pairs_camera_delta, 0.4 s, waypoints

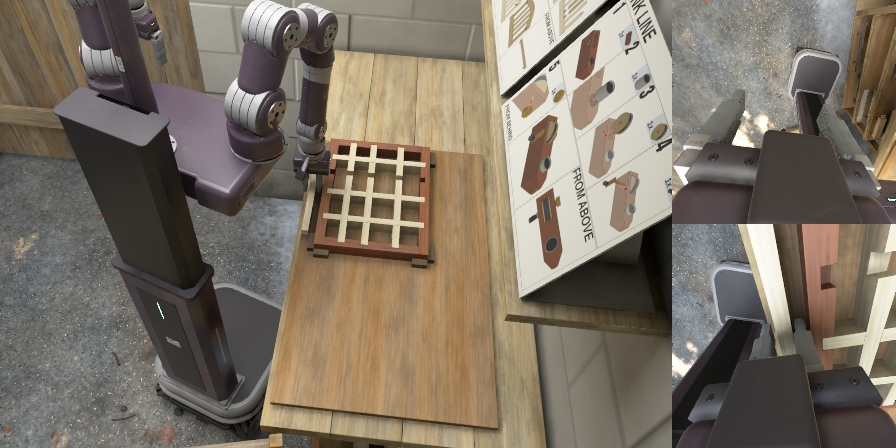R -66 -107 1691, -2 62 78, 99 10 -6, 27. L -514 -458 1634, -2 62 79, 90 35 -25, 94. Base. Camera 1302, 2 -62 -78

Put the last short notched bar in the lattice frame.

R: position x=+0 y=+0 z=+0 rotation rx=-0.7 ry=-0.2 rz=+0.2 grip=-27 | L: position x=+0 y=+0 z=+0 rotation rx=+0.1 ry=+0.1 rz=-0.1
